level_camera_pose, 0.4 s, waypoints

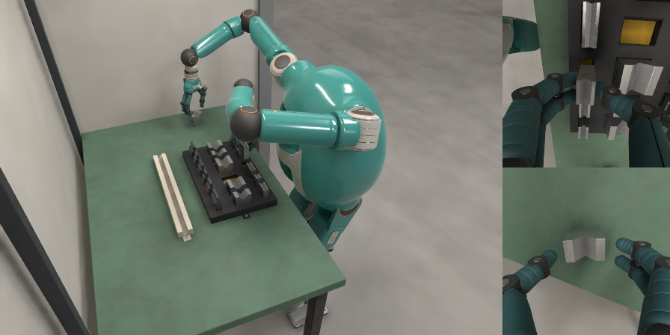R -257 842 1488, 0 100 0, -59 0 -81, 69, tips 0 -44 145, 12 43 147, -12 43 147. L -30 819 1157, 0 100 -2, -93 0 -37, 13, tips 0 15 145, 12 -15 146, -12 -15 146. Base. Camera 926, 0 62 78, 100 1 0
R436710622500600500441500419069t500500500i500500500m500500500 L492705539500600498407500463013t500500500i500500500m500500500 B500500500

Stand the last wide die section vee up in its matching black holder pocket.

R435711624500600500442500419070t500499500i500501500 L492707539500600498407500463000t500470482i500525488m500526487
